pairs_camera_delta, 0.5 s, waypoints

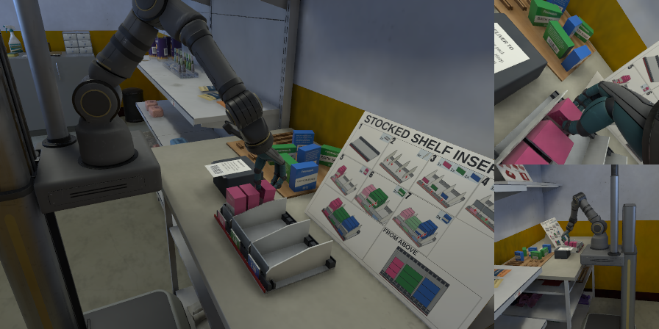R 46 52 808, -18 92 34, 87 -1 49, 26, tips 13 20 105, 17 59 105, 3 58 106. Base. Camera 495, 3 -90 -44

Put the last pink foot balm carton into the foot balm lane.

position x=-2 y=+3 z=+1 grip=-14 thumb thumb_x=+0 thumb_y=+2 thumb_z=+0 index index_x=+0 index_y=-1 index_z=+0 middle middle_x=+0 middle_y=-1 middle_z=+0
